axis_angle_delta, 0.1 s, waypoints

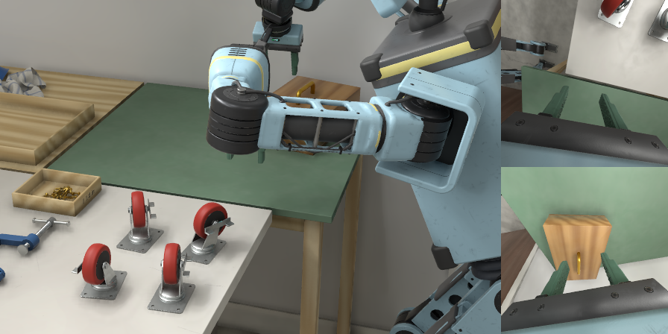R 476 -181 1070, 5 -37 -93, 99 15 0, 60. L 434 146 988, 0 0 -100, 99 11 0, 58. Base. Camera -161 1634 1748, 33 -84 -44, -93 -37 1

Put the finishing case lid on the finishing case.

done
